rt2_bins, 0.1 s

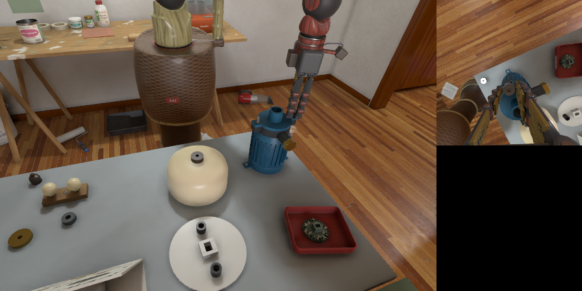R 525 398 202, 0 0 -100, 100 -8 0, 33. Base. Camera 1147 142 583, -76 5 -64, 4 100 3

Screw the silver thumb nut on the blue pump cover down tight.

0 128 128 128 128 128 174 190 128 128 128
